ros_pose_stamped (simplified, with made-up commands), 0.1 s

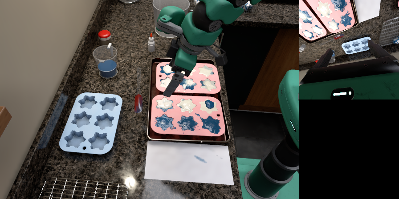R 595 112 1173, 32 -4 -95, 9 100 -1, 110. Camera 610 618 1656, 6 -65 -76, -100 -10 0
pose: {position: {x: 0.5951, y: 0.1118, z: 1.1727}, orientation: {x: 0.041, y: 0.986, z: -0.014, w: 0.162}}
gripper: {position: 0.1100}

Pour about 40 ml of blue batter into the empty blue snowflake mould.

pose: {position: {x: 0.6266, y: 0.0645, z: 1.1550}, orientation: {x: 0.049, y: 0.978, z: -0.022, w: 0.201}}
